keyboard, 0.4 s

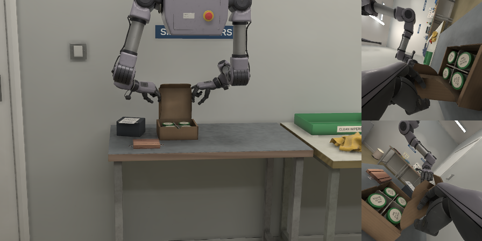R 93 496 2683, -43 90 6, -89 -42 -16, 11, tips 15 27 124, 22 63 125, 5 44 74, -11 40 66, -41 110 98. L -133 487 2649, 36 72 59, -93 34 14, 13, tips 15 -27 125, 22 -66 125, 5 -44 75, -11 -40 66, -27 -38 60. Base. Camera 671, 0 22 98, 100 -1 0

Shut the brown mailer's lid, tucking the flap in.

R> f7 s16 i13 j2 L> d4 f12 s25 i2
